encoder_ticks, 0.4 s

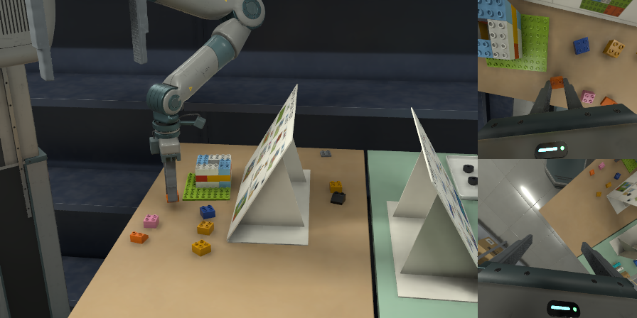R joints 110 5 -97 56 -70 97 -129, 714 -5 1376, 0 0 -100, 0 100 0, 128. L joints 24 71 -89 134 27 -66 -34, 221 348 860, 0 0 -100, 93 -37 0, 31. Torso joints 924. Base. Camera 1545 -321 1604, -76 51 -40, 56 83 -2
3304,2107,942,2685,1248,3151,578,128,2317,2853,1040,3575,2359,1293,1660,31,924,0,0,2048

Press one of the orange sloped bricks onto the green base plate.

3304,2107,942,2686,1248,3151,578,128,2338,2895,1105,3560,2461,1313,1807,0,924,0,0,2048
